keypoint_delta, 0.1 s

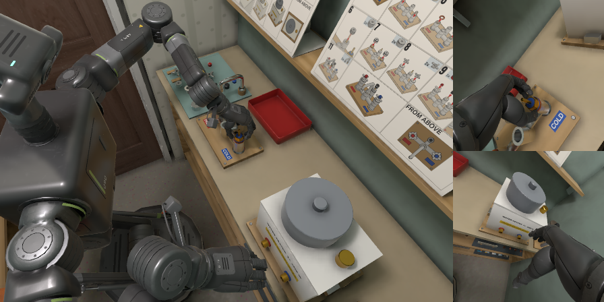R -4 598 114, 0 100 0, 99 0 17, 96, tips 15 -12 123, 21 106 124, 4 106 125, -13 107 122, -28 104 102. L 29 732 573, 0 100 -1, -100 0 -6, 36, tips 15 -21 124, 24 -72 125, 7 -72 126, -10 -40 66, -22 -39 59. Base. Camera 834, -2 82 57, 100 2 0

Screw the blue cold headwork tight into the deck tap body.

R500500500501501500501501500t500500500 L500500499508500477493499526t500500500i500500500m500500500l500500500 B500500500
